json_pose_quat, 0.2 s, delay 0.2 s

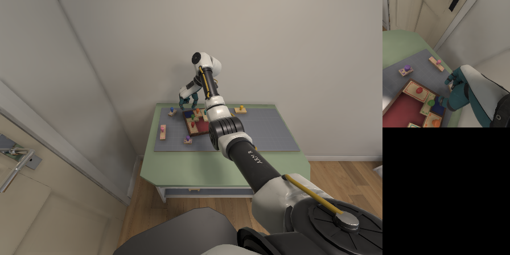R 616 -242 133, 1 -2 -100, 14 99 -2, 21, tips 15 22 124, 15 72 125, 6 43 72, -10 40 64, -22 40 58. Base. Camera 99 -35 622, 60 -26 -76, -38 -93 2
{"arm": {"position": [0.616, -0.242, 0.133], "rotation": [0.008, 0.073, 0.997, -0.010], "gripper": 0.021, "thumb": [0.015, 0.022, 0.124], "index": [0.015, 0.072, 0.125], "middle": [0.006, 0.043, 0.072], "ring": [-0.010, 0.040, 0.064], "little": [-0.022, 0.040, 0.058]}, "base": [0.000, 0.000, 0.000]}

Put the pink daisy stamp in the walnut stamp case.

{"arm": {"position": [0.604, -0.132, 0.134], "rotation": [0.003, 0.061, 0.998, -0.004], "gripper": 0.020, "thumb": [0.015, 0.023, 0.125], "index": [0.015, 0.071, 0.125], "middle": [0.007, 0.044, 0.074], "ring": [-0.010, 0.040, 0.066], "little": [-0.021, 0.040, 0.059]}}
